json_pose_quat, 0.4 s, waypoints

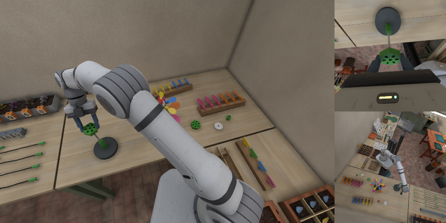R 257 573 228, -40 -21 -89, 46 -89 1, 55. Base. Head 11 53. Camera -4 165 801, 59 12 -80, 20 -98 0
{"arm": {"position": [0.257, 0.573, 0.228], "rotation": [0.057, 0.945, 0.229, -0.225], "gripper": 0.055}, "base": [0.000, 0.000, 0.000], "head": [0.199, 0.930]}

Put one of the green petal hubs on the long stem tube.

{"arm": {"position": [0.257, 0.573, 0.175], "gripper": 0.045}}
